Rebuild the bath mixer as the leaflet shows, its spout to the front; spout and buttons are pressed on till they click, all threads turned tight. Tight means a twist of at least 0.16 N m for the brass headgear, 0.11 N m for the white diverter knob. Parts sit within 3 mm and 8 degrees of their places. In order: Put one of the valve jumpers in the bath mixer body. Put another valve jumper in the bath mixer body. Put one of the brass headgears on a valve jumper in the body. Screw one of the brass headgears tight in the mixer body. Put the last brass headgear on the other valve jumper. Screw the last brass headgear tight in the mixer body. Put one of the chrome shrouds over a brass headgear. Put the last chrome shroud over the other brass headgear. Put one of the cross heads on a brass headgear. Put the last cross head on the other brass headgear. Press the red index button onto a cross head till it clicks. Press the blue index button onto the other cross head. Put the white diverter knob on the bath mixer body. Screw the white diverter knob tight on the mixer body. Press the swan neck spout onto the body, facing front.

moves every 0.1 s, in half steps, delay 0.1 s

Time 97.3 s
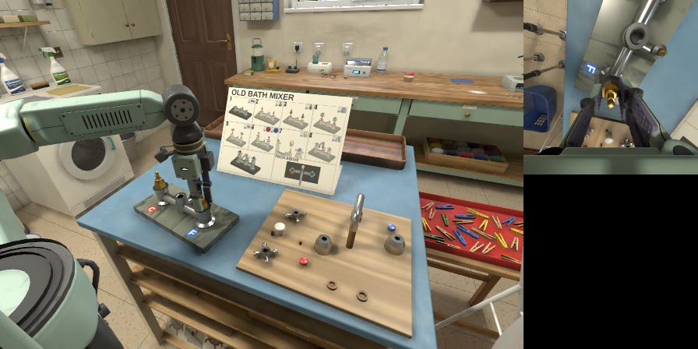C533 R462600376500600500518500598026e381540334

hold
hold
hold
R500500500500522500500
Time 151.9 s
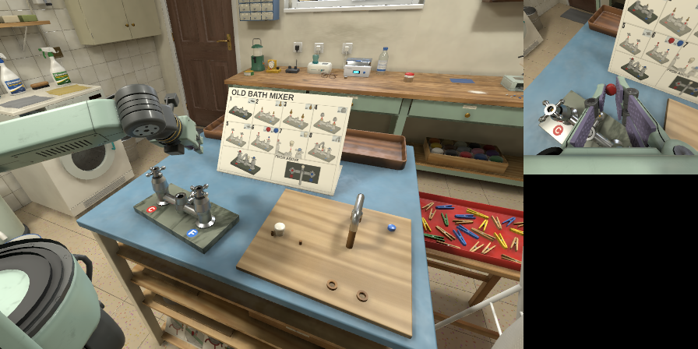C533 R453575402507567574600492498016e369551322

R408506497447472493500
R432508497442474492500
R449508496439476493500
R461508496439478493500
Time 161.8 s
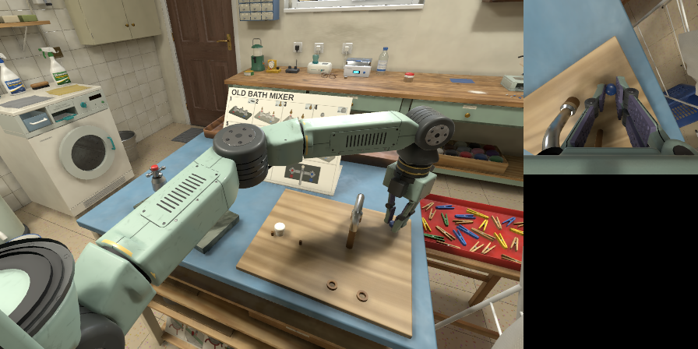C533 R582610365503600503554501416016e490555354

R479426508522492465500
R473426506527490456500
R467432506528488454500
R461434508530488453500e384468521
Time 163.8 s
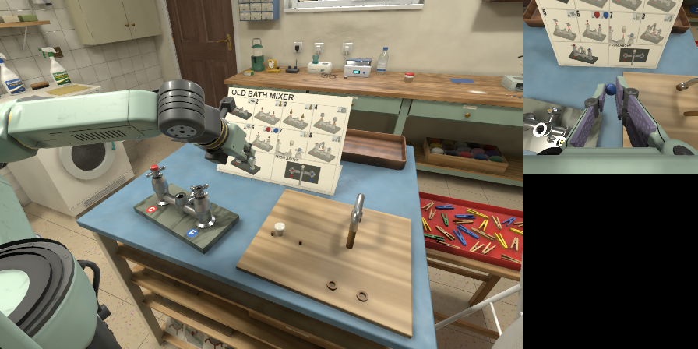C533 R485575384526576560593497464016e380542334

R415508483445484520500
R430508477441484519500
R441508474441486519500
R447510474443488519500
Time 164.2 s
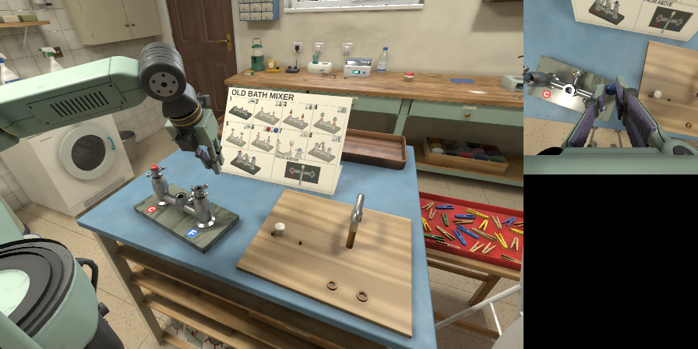C533 R470577380512594532597496475016e379540332

R461516479453490516500
R472524482462492513500
R485526489477496507500
R494526494
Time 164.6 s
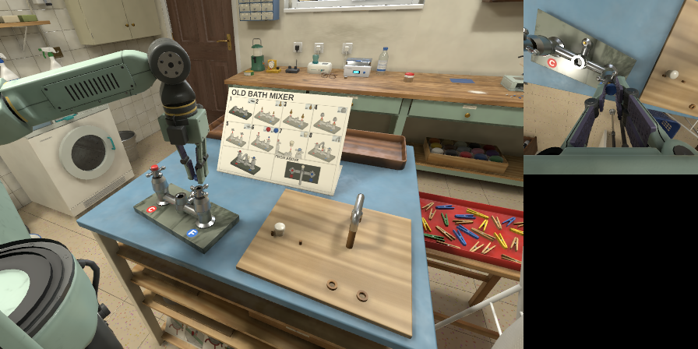C533 R462581376501600501599499483016e383538335

R499516497497500501500
hold
hold
hold
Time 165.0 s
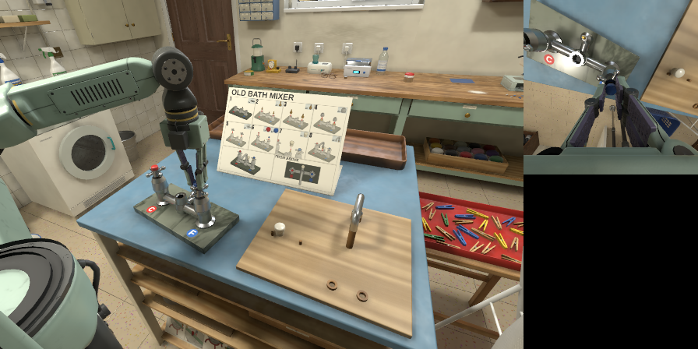C533 R462583375500600500599500483016e383539335

R500502500
R500506500
R500508500
R500510500
R500510500
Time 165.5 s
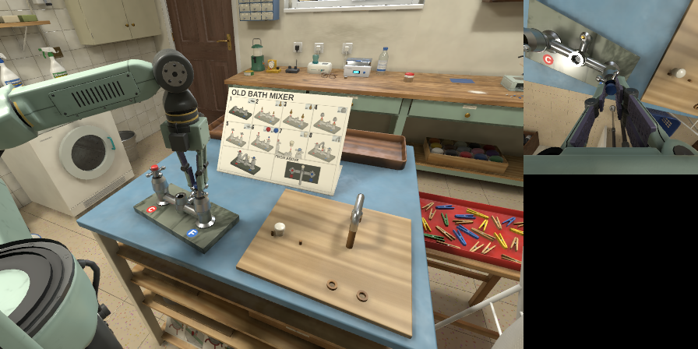C533 R462584375500600500599500483016e382539335

R500510500
R500512500
R499516502
hold
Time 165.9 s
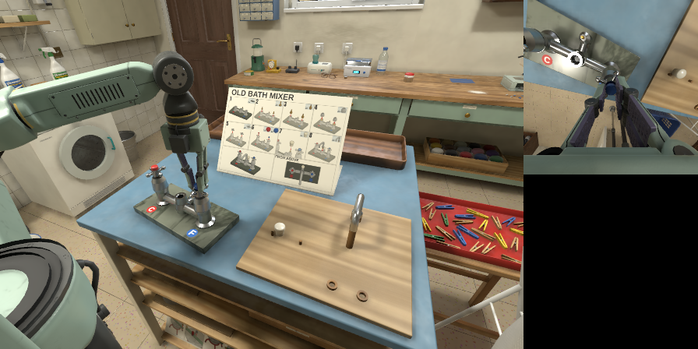C533 R462585375500600500599500483016e382540335

R500516500
hold
hold
R501504498
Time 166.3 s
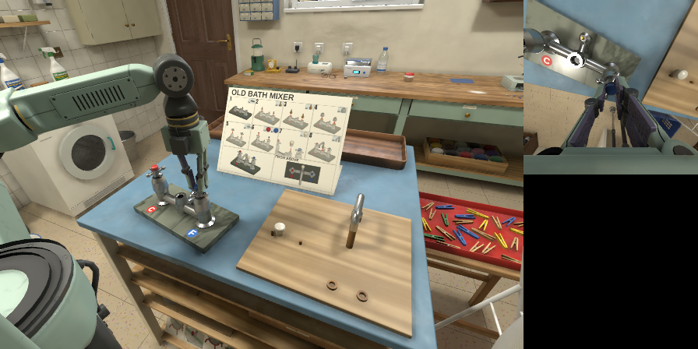C533 R462586375500600501599500483016e382540335

R501500498
hold
hold
R501498498500500500514
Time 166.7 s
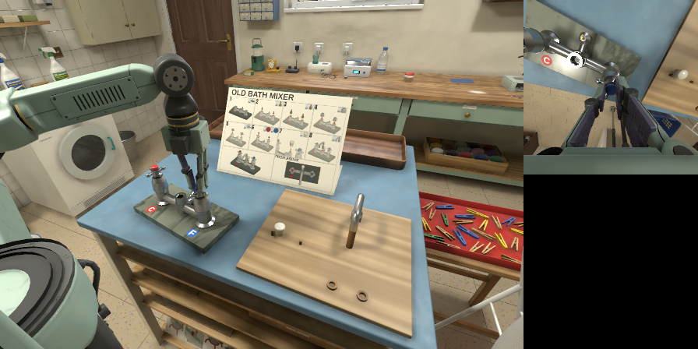C533 R462586375500600500599500483016e382540335

hold
R500500500
hold
hold
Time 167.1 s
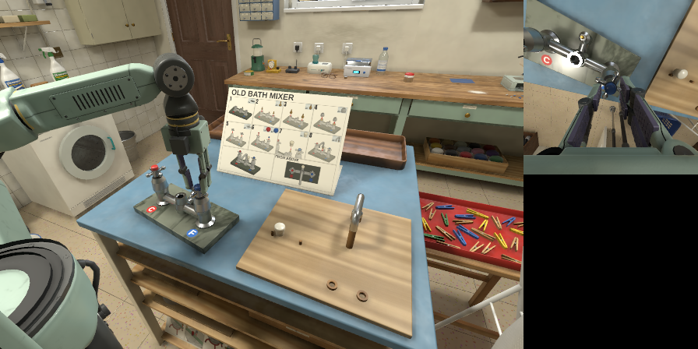C533 R462586375500600500599500483030e382540335

hold
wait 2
R500486500
R501472503502502501500
R509470511518506497500
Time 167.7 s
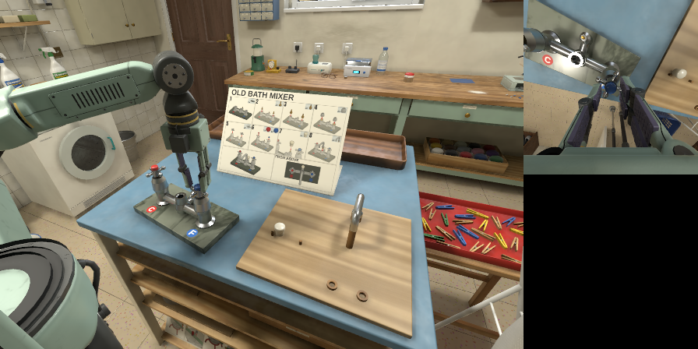C533 R462584375500600501599500483030e382540335

R517474520534510492512e484502484
R521482526548514488500
R526490531556516489500
R532496536562518491500
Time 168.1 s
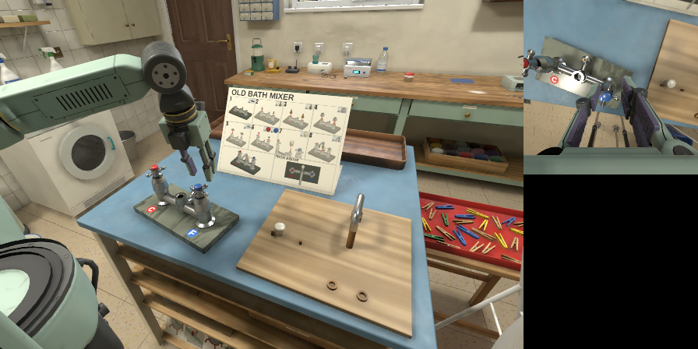C533 R466579381508594532596501474042e378540331

R540498538562518491500
R550500540557520491500
R566502543557524493500
R591506538547528497500
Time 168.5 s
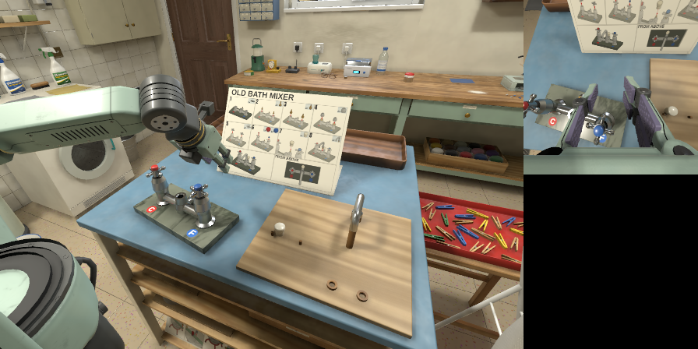C533 R475579389518575564593509464042e376542329

R609510527535532501500
R618514499522536505500
R615516464510538509500
R589520434492538518500
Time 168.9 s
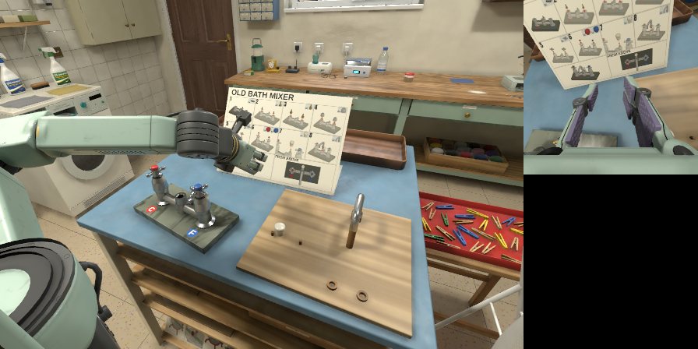C533 R498581391533560572581521445042e385544341

R562528419478534529500e557486538
R538534428467528538500e560500543
R521540442457524541500e563502539
R510542455453520540500e561496532
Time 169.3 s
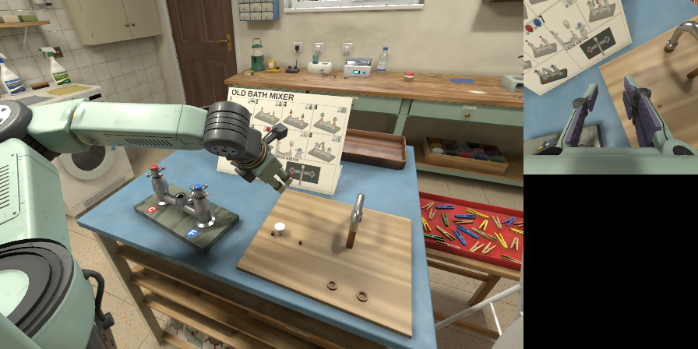C533 R510587376532579552561525425042e398542350

R506544462453518540500e567496532
R504544470454516538500e567508534
R500546473455514534500
R499548479462512527500
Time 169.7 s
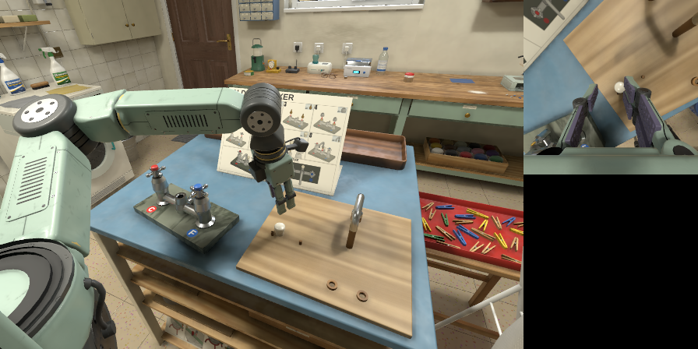C533 R511598368509599514544508410042e415543359

R499550485472510520500
R500542494486504510500
R501530498
R500514500500500500500
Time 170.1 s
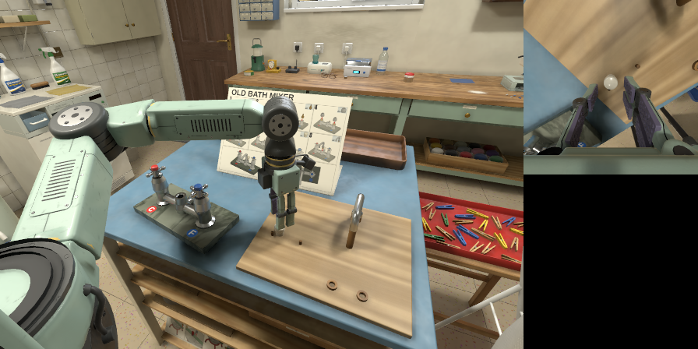C533 R511606366500600500539500408042e421547362

hold
R500500500
hold
R500502500
R500510500
R500518500
